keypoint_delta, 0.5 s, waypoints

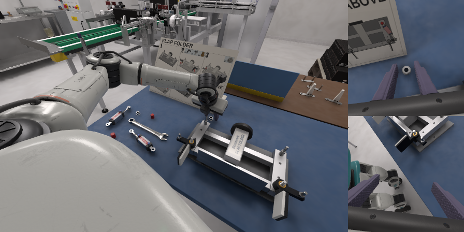R 385 332 -36, -52 75 41, 86 45 26, 128. L 178 458 506, 30 86 40, 80 0 -60, 39. Base. Camera 479, 0 67 74, 100 0 0

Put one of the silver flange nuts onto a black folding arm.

R500500500 L500500500468500523531500477
